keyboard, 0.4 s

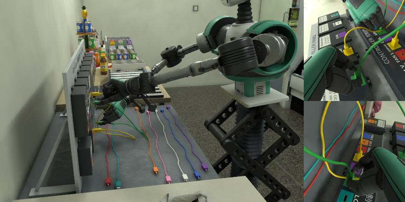R -226 503 1194, -85 51 -13, 15 0 -99, 4, tips 15 33 125, 16 59 126, 7 45 63, -10 43 57, -22 42 51. L -203 359 1050, -90 42 -13, 15 0 -99, 4, tips 16 -34 124, 15 -60 126, 7 -45 63, -10 -43 57, -22 -42 52. Base. Camera 1336, 0 32 95, 100 1 0

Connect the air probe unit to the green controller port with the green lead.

R> a2 r2 x4 thumb 0 4 -2 index 1 -3 -1 L> a2 r3 s1 x4 thumb 0 -8 -3 index 1 8 -3 middle 0 0 -1 ring 0 -1 -1
